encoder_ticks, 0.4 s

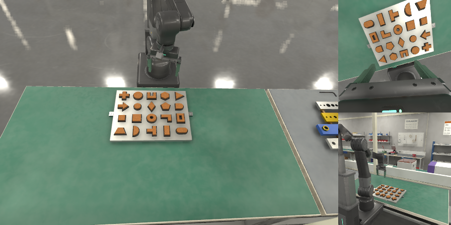R joints -16 -3 107 0 75 29, 332 10 247, 0 0 -100, -21 -98 0, 110. Torso joints 422. Base. Camera 1004 -47 853, -59 9 -80, 6 100 7
1864,2016,3270,2045,2907,2374,110,422,0,0,2048

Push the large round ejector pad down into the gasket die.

1860,2016,3263,2047,2913,2376,110,421,0,0,2048
